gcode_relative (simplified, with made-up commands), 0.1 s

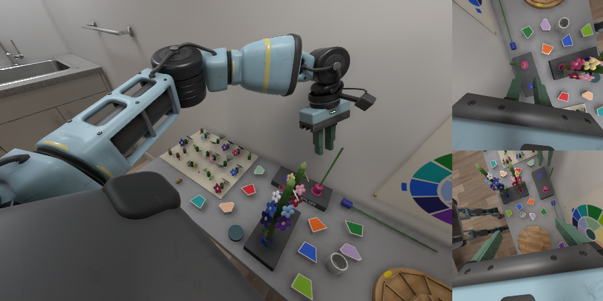R 507 -131 388, 1 42 -91, 100 -1 1, 110. L 616 114 213, 1 -35 -94, -91 38 -15, 24. Base. Head 44 42. Camera 177 59 521, 53 52 -67, 70 -71 0

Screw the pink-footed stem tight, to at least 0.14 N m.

T2 G91 G1 X2.3 Y-3.5 Z7.1 A3.0 B-0.2 C-2.5 S23.9
